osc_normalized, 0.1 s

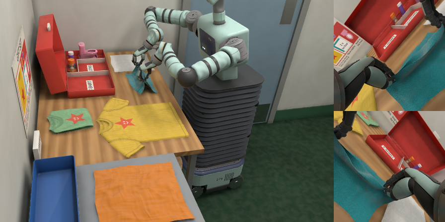R 462 -186 854, 0 0 -100, 100 -9 0, 0, tips 13 37 102, 19 46 105, 3 47 104. L 480 -8 853, 0 -1 -100, -99 15 0, 1, tips 13 -37 102, 17 -49 105, 3 -51 104. Base. Camera 985 1469 1671, -34 -77 -55, -93 36 7

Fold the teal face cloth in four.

[-0.001, 0.000, 0.046, 0.000, 0.000, 0.000, 1.00, 0.000, 0.000, 0.000, 0.000, 0.000, 0.000, 0.000, 0.000, 0.000, -0.002, 0.004, 0.060, 0.000, -0.003, 0.010, 1.00, 0.000, 0.000, 0.000, 0.000, 0.000, 0.000, 0.000, 0.000, 0.000, 0.000, 0.000, 0.000]
